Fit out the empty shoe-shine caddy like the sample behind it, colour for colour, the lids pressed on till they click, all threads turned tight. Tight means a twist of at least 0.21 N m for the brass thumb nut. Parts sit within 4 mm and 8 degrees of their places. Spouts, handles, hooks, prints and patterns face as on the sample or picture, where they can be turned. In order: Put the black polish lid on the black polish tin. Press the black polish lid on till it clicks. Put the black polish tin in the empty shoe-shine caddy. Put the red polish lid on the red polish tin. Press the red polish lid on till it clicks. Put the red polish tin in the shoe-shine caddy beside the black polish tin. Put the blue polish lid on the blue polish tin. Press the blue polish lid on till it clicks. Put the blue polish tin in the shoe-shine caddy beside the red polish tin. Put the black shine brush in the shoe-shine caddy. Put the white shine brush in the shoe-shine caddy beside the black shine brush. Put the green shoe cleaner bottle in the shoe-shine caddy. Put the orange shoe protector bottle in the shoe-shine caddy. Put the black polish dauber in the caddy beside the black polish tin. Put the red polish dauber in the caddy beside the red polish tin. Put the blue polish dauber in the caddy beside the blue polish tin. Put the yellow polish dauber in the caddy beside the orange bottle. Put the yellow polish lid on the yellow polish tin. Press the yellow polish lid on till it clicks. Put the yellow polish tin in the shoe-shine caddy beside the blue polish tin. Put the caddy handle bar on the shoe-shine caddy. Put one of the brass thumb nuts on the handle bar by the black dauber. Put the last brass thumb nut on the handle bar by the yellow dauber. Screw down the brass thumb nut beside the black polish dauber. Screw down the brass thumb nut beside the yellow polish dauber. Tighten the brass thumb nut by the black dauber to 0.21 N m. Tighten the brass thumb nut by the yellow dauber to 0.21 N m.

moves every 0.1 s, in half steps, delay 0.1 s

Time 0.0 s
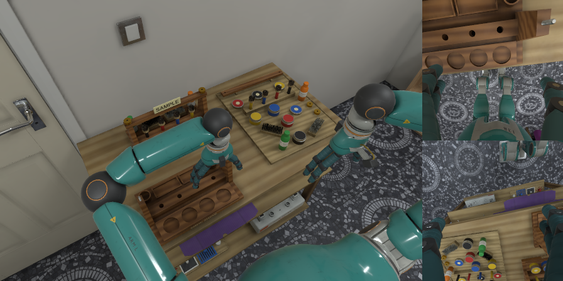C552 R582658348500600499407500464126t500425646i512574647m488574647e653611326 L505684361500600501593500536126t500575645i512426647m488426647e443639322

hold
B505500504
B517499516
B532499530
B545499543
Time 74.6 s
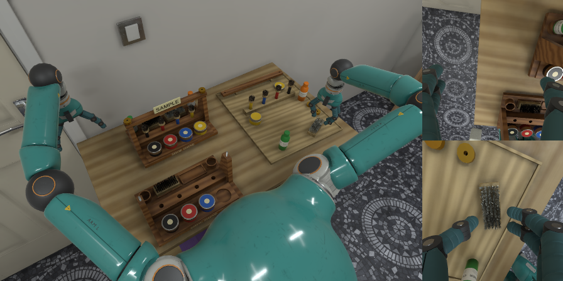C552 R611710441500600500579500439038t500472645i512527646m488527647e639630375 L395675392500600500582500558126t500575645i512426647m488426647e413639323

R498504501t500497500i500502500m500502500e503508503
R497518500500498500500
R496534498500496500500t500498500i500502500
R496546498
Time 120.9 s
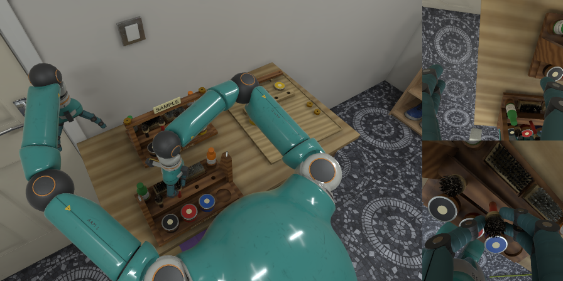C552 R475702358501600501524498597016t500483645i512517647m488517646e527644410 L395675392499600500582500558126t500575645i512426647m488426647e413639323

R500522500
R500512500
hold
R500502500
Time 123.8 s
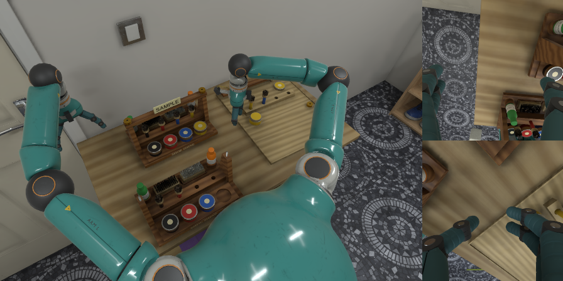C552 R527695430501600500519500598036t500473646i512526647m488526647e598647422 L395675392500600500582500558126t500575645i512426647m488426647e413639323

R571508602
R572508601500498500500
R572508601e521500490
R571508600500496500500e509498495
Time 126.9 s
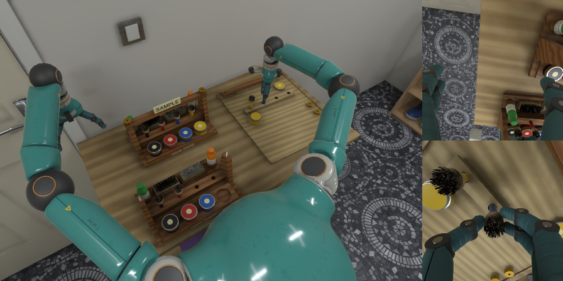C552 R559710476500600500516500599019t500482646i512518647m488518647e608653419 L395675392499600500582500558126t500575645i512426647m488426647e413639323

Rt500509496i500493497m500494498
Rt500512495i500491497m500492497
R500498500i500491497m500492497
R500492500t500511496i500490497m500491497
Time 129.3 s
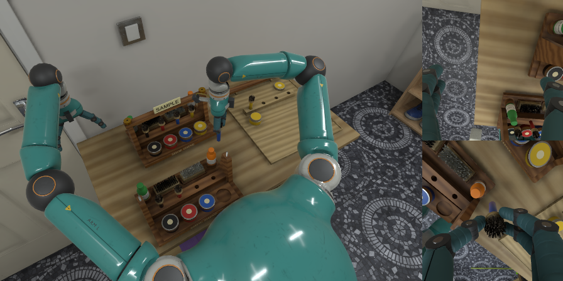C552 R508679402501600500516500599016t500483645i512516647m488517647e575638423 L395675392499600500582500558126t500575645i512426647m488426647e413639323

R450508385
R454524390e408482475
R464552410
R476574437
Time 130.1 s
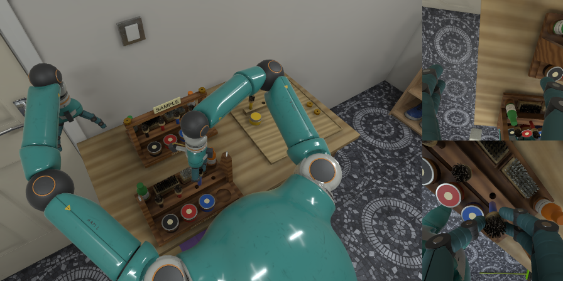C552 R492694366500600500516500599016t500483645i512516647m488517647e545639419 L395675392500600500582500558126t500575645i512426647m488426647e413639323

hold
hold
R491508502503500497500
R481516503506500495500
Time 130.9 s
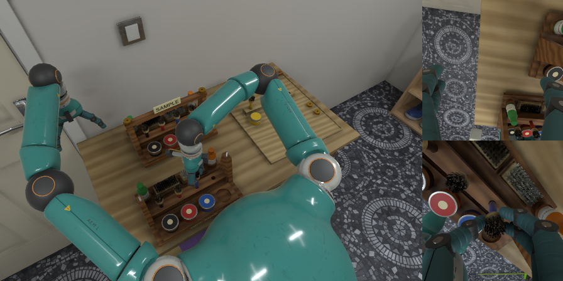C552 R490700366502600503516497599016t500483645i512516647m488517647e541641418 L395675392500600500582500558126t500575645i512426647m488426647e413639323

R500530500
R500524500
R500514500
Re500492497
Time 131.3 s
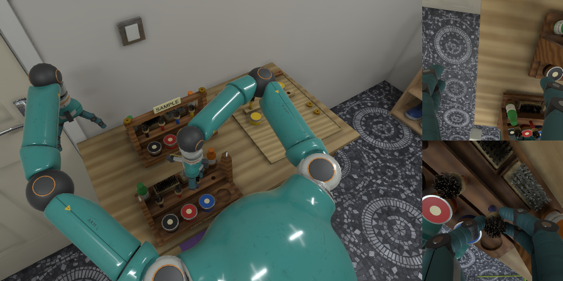C552 R490706366501600503516497599016t500483645i512516647m488517647e540645419 L395675392499600500582500558126t500575645i512426647m488426647e413639323

hold
hold
R500500500t500508497i500493498m500493498
Rt500503499i500498499m500498499
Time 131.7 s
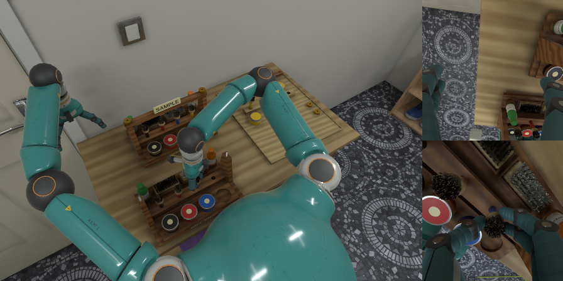C552 R490707366501600503516497599016t500483645i512516647m488517646e540644418 L395675392499600500582500558126t500575645i512426647m488426647e413639323

R500498500t500499500i500501500m500501500
R500494500t500498500i500502500m500502500
R500478503t500497500i500503500m500503500
R504458507t500496500i500504500m500504500
R513440525t500492500i500508500m500507500
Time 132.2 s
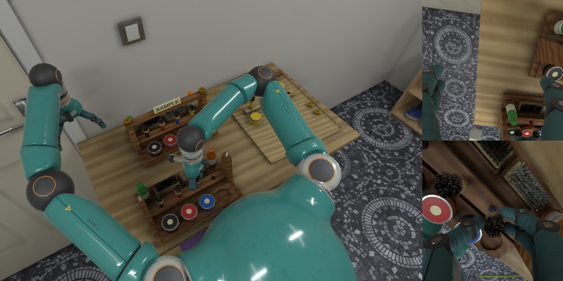C552 R490705367501600503516497599021t500481646i512519647m488520647e541643418 L395675392500600500582500558126t500575645i512426647m488426647e413639323

R526432549m500505500
R540446579i500504500
R551470598
R556494607
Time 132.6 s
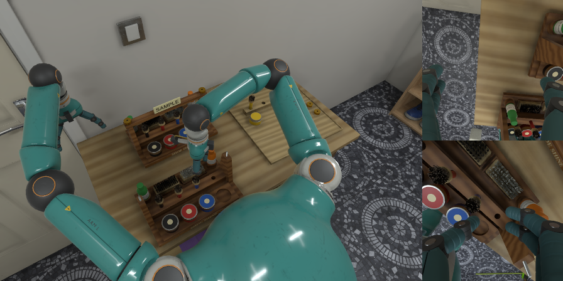C552 R495692377501600503516497599035t500473646i512526647m488525647e553638421 L395675392500600500582500558126t500575645i512426647m488426647e413639323

R558506608500500497500e604516517
R558508608e599514508
R558510608e595512501
R558512608
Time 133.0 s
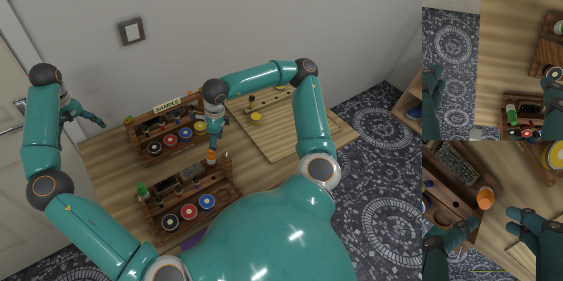C552 R507692399501600503516497599036t500473646i512526647m488526647e576642424 L395675392499600500582500558126t500575645i512426647m488426647e413639323

R558510608500500500500
R558510608
R558510608500500500500
R556508607498500501500
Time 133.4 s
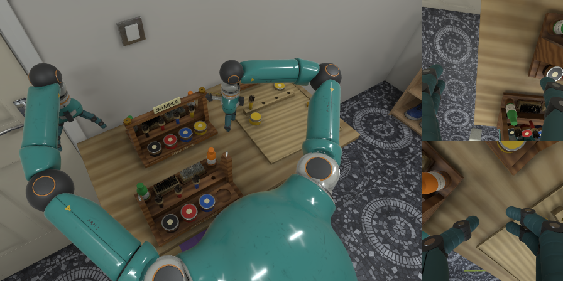C552 R520694423501600502516498599036t500473646i512526647m488526647e593645423 L395675392500600500582500558126t500575645i512426647m488426647e413639323

R556508607
R556510607e526502491
R556510607500498500500
R554508601
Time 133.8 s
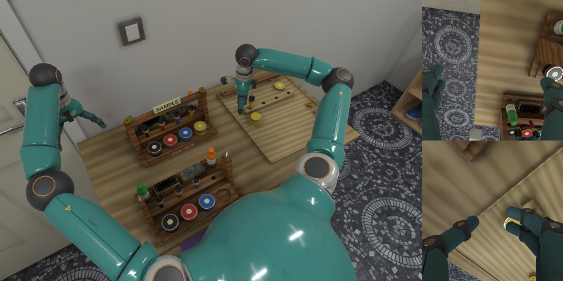C552 R532696446500600501516499599036t500473646i512526647m488526647e602647420 L395675392499600500582500558126t500575645i512426647m488426647e413639323

R548508588500500500500
R536508567
R523504543500500500500
R511502522
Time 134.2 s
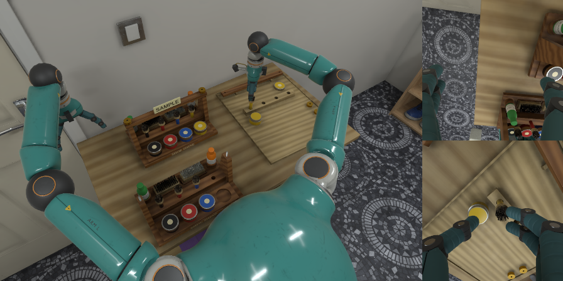C552 R542698465500600500516500599036t500473646i512526647m488526647e602649420 L395675392499600500582500558126t500575645i512426647m488426647e413639323

hold
hold
hold
hold
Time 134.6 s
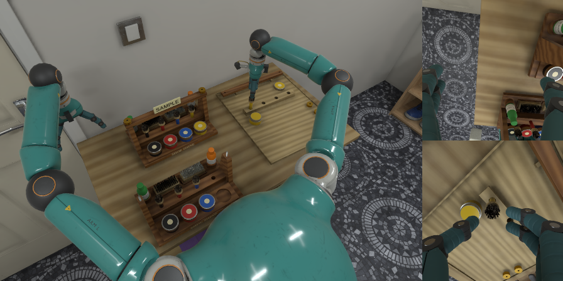C552 R544698468499600500516500599036t500473646i512526647m488526647e602649421 L395675392499600500582500558126t500575645i512426647m488426647e413639323

R500514500
R500530500
R500542500
R500544500
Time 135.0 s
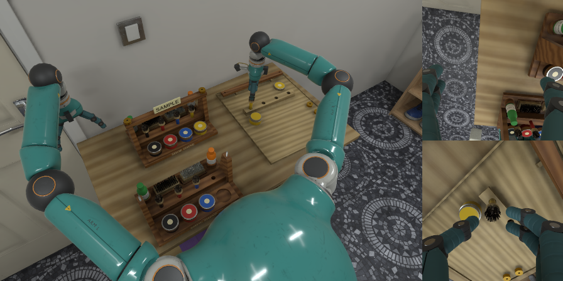C552 R544701468500600500516500599036t500473646i512526647m488526647e602650421 L395675392500600500582500558126t500575645i512426647m488426647e413639323

R500536500
R500526500
R500514500
hold
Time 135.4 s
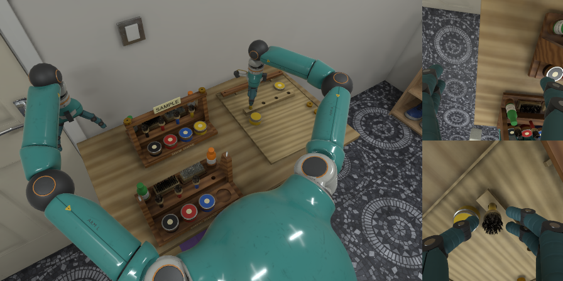C552 R544708468500600500516500599036t500473646i512526647m488526647e603652421 L395675392500600500582500558126t500575645i512426647m488426647e413639323

hold
hold
R500502500t500506500i500494500m500495500
R500504500
Rt500506500i500494500m500495500
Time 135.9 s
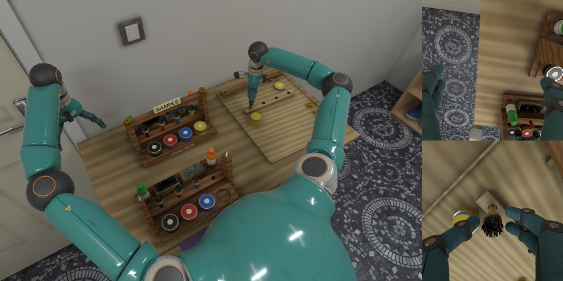C552 R544710468499600500516500599031t500475646i512523647m488524647e603653421 L395675392499600500582500558126t500575645i512426647m488426647e413639323

Rt500506500i500494500m500495500
Rt500506500i500494500m500495500
Rt500506500i500494500m500495500
Rt500501499i500498499m500499499
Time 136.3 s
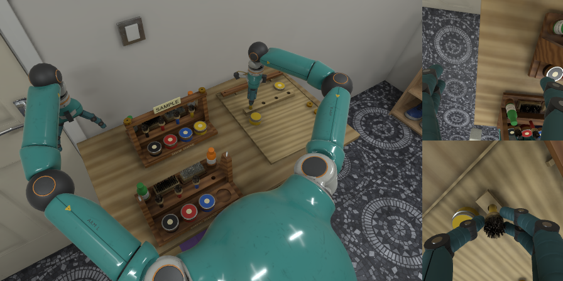C552 R544710467499600500516500599019t500482646i512517647m488519647e603653421 L395675392499600500582500558126t500575645i512426647m488426647e413639323

Rt500505498i500496498m500496499
Rt500509496i500493497m500493498
Rt500512495i500491497m500492497
R500496500m500492497
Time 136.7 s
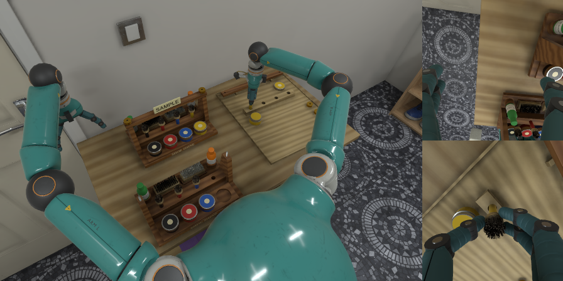C552 R544710468499600500516500599017t500483645i512516647m488518647e603653421 L395675392499600500582500558126t500575645i512426647m488426647e413639323

R500492500t500511496m500491497
R500476500
R499456498
R491430492e489472499
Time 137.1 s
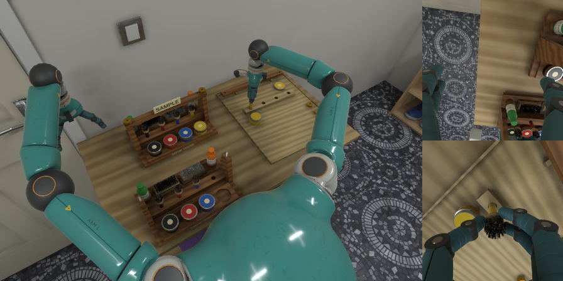C552 R544706468499600500516500599016t500483645i512516647m488518647e603652421 L395675392499600500582500558126t500575645i512426647m488426647e413639323

R478414480500498500500
R457414458500496500500
R440424438499494498500
R430440423499492498500
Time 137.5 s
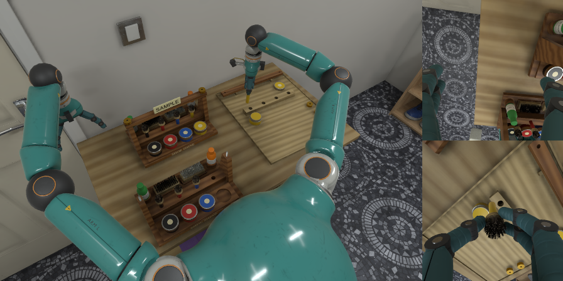C552 R537689461499600500514500599016t500483645i512516647m488518647e600646421 L395675392499600500582500558126t500575645i512426647m488426647e413639323

R426458413500490500500
R430466405500488500500
R435468401500486500500
R441470396498486501500e464478501
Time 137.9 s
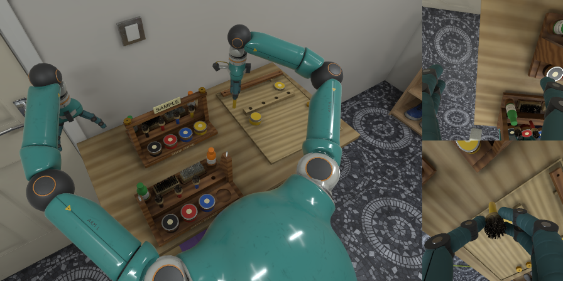C552 R522680442500600501506499600016t500483645i512516647m488518647e592643422 L395675392499600500582500558126t500575645i512426647m488426647e413639323

R447472393498486501500
R454470390498486501500
R463472388498486501500
R471472385500486500500
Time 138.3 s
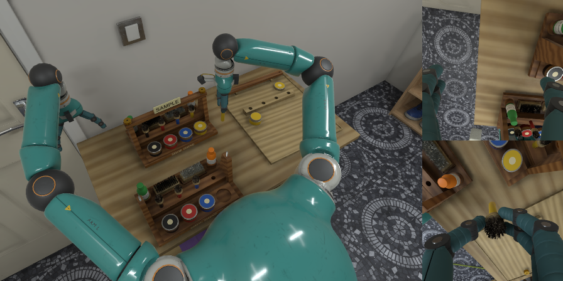C552 R511674419500600501495499600016t500483645i512516647m488518647e583639423 L395675392500600500582500558126t500575645i512426647m488426647e413639323

R477476383499486498500e457470492
R484492382497486500500e458474491
R490512383498488501500e459482492
R495544395498492501500e461496497
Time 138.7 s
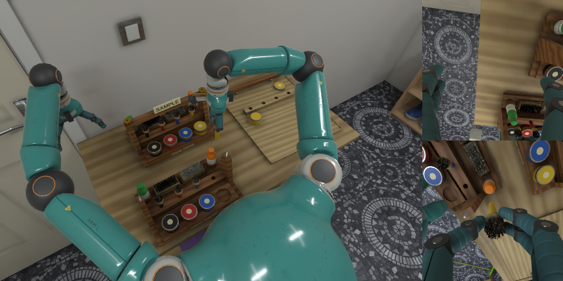C552 R507671394500600501485499599016t500483645i512516647m488518647e574633421 L395675392500600500582500558126t500575645i512426647m488426647e413639323

R499570412498494501500e466510503
R502590441e472526508
R503594466e481536511
R501576486e488534510
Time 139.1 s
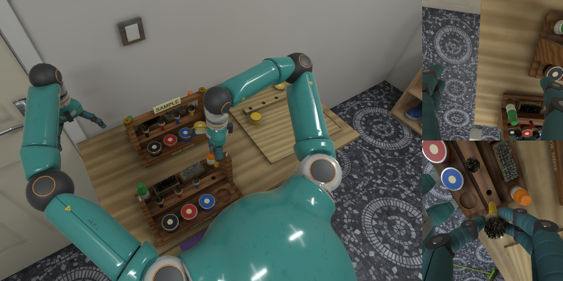C552 R507686377500600501481499598016t500483645i512516647m488518647e566634422 L395675392500600500582500558126t500575645i512426647m488426647e413639323

R500550494e492524506
R499526498
R500510500500498500500
hold
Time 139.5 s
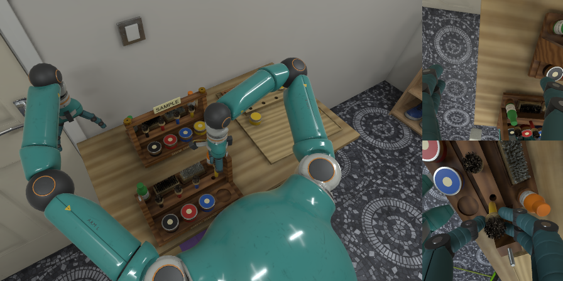C552 R507696376500600500481500598016t500483645i512516647m488518647e564640424 L395675392500600500582500558126t500575645i512426647m488426647e413639323

hold
R490506498504500499500
R483516496507500499500
R483524496507500499500
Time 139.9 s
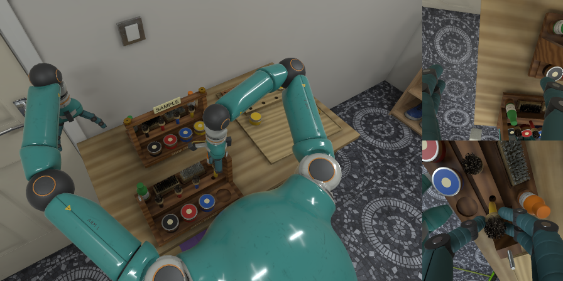C552 R506696376500600501481499598016t500483645i512516647m488518647e563640423 L395675392499600500582500558126t500575645i512426647m488426647e413639323

R492530499
R497532500
R500532500
R502530499
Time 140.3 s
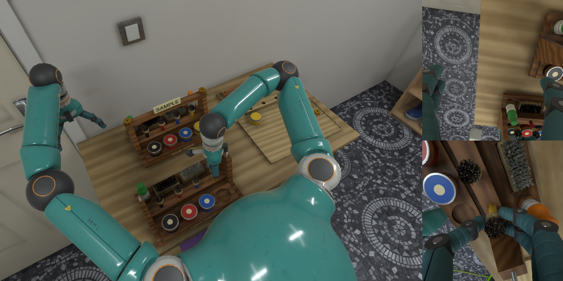C552 R504703375501600504481496598016t500483645i512516647m488518647e558643424 L395675392499600500582500558126t500575645i512426647m488426647e413639323

R500524500
R500514500
hold
hold
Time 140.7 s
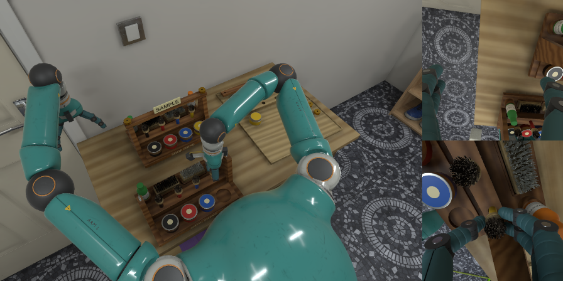C552 R504707375500600504481496598016t500483645i512516647m488518646e558646424 L395675392499600500582500558126t500575645i512426647m488426647e413639323

hold
R500500500t500505499i500496499m500495499
R500498500t500499500i500499500m500499500
Rt500499500i500502500m500502500
R501494502t500498500i500503500m500503500
R501478502t500497500i500504500m500504500
R501456502t500494500i500507500m500506500e508472494
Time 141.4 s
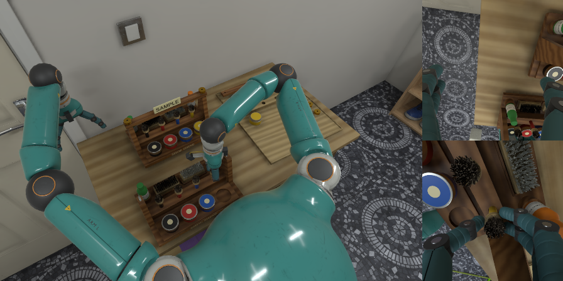C552 R504707375501600504481496598021t500481646i512517647m488520647e558645424 L395675392500600500582500558126t500575645i512426647m488426647e413639323

R508428506500502500500m500504500e521456490
R519408513e535450489
R536402524500502500500e558454491
R556406539499504498500t500499500e583464493
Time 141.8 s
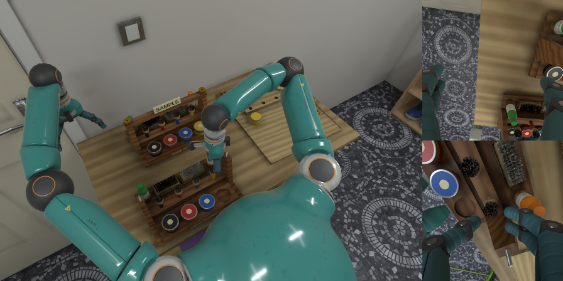C552 R506693377500600505481496598032t500475646i512524647m488524647e562637422 L395675392500600500582500558126t500575645i512426647m488426647e413639323

R576426553499508498500
R589448561500510500500
R596472568500510500500
R599488571500512497500e634516473
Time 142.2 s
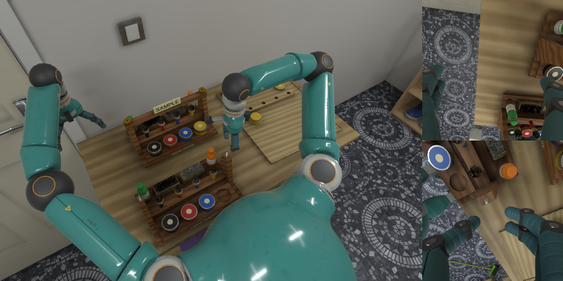C552 R521676387500600504486496599033t500475646i512524647m488525647e584633421 L395675392500600500582500558126t500575645i512426647m488426647e413639323

R600496572500514497500
R602496571502514499500
R602498571502514499500
R601498569500516497500
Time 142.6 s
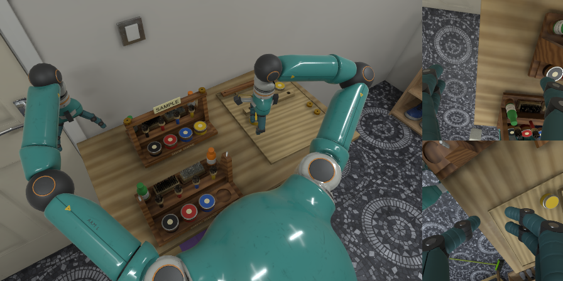C552 R543675402501600504496496600033t500474646i512524647m488525647e613637412 L395675392500600500582500558126t500575645i512426647m488426647e413639323

R602498571499518498500
R602498571500516500500
R602498571500516500500
R599498571500516500500e544512450
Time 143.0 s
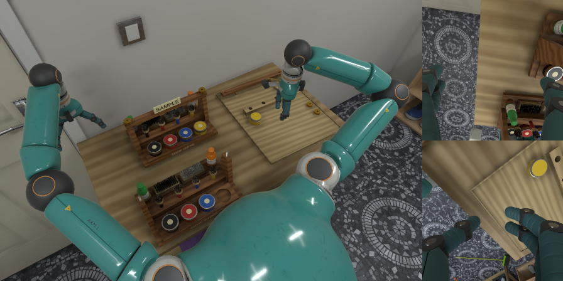C552 R562674415501600503507497600033t500474646i512524647m488525647e632640396 L395675392500600500582500558126t500575645i512426647m488426647e413639323

R599498571499516498500
R599498571499516498500
R601498569500516500500
R601498569500516500500e509486474
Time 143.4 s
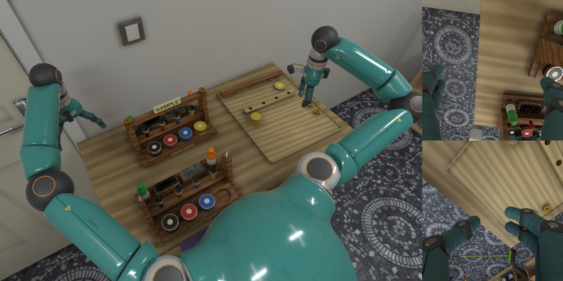C552 R583673430501600502518498598033t500474646i512524647m488525647e639642387 L395675392500600500582500558126t500575645i512426647m488426647e413639323

R601498569500514500500e501482486
R599496571500514500500e494488502
R598496572500514500500
R596500571500512500500
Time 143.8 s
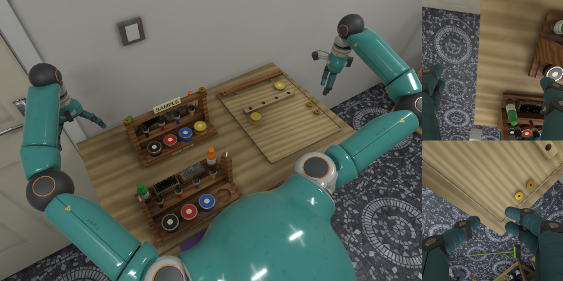C552 R608673446500600501531500595033t500474646i512524647m488525647e640640383 L395675392499600500582500558126t500575645i512426647m488426647e413639323

R590500566500508500500
R580498561502508499500
R558500547500506497500
R537500532
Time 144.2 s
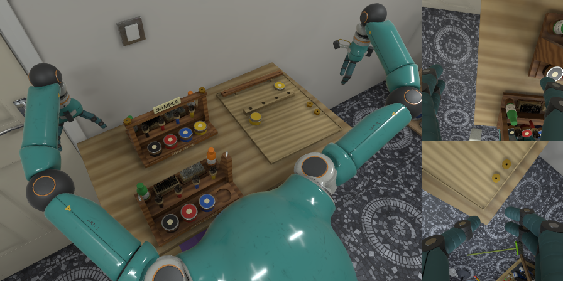C552 R629672460499600500538500592033t500474646i512524647m488525647e636640390 L395675392499600500582500558126t500575645i512426647m488426647e413639323

R515500518
R504500507
hold
hold
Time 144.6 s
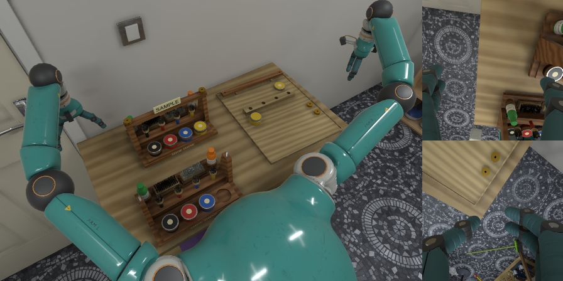C552 R634672464500600500539500592033t500474646i512524647m488525647e633640395 L395675392499600500582500558126t500575645i512426647m488426647e413639323

hold
hold
B499499502
B496494510
